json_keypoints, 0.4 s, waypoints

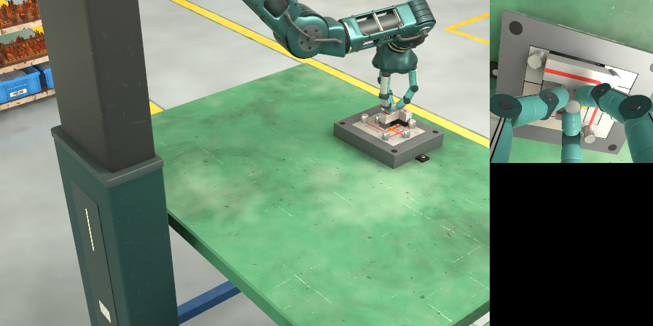R 576 -73 89, 6 -2 -100, -25 -97 1, 9, tips 0 -12 151, 11 7 152, -12 7 151. Base. Camera -535 -999 806, 50 69 -53, 80 -60 -2
{"arm": {"points": [569.7, -69.7, 208.4, 580.1, -58.4, 88.5, 572.6, -86.8, 88.8], "thumb": [0.0, -11.6, 151.4], "index": [11.4, 6.6, 152.3], "middle": [-12.2, 7.1, 151.4]}, "base": [0.0, 0.0, 0.000]}

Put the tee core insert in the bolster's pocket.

{"arm": {"points": [569.7, -69.7, 199.3, 581.7, -52.9, 79.3, 571.3, -92.2, 79.7], "thumb": [0.0, 11.4, 136.5], "index": [-21.5, -11.4, 125.3], "middle": [18.8, -8.0, 128.4]}, "base": [-0.1, 0.0, 0.000]}
